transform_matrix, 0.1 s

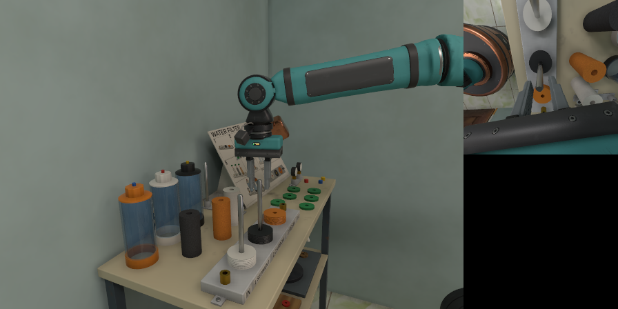R 533 245 177, 0 -1 -100, 92 39 0, 28. Camera 119 827 421, 64 -74 -23, -76 -65 -3
matrix: -0.388 0.922 -0.002 0.533 0.922 0.388 -0.006 0.245 -0.004 -0.004 -1.000 0.177; gripper: 0.028

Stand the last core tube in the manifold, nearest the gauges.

matrix: -0.360 0.933 -0.007 0.539 0.933 0.360 0.012 0.243 0.014 -0.002 -1.000 0.209
